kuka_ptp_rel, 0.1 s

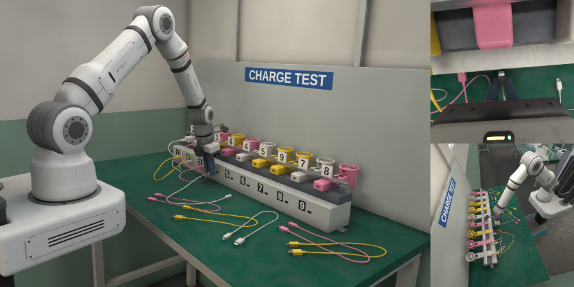R joints -8 46 101 -9 22 26, 647 70 49, 20 -3 -98, -18 -98 0, 15. Torso joints 533. Base. Camera -308 -822 472, 72 66 -23, 68 -73 2

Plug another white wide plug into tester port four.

PTP_REL {A1 0.01, A2 0.22, A3 -0.49, A4 -0.23, A5 0.48, A6 0.14}
GRIP(0.3)
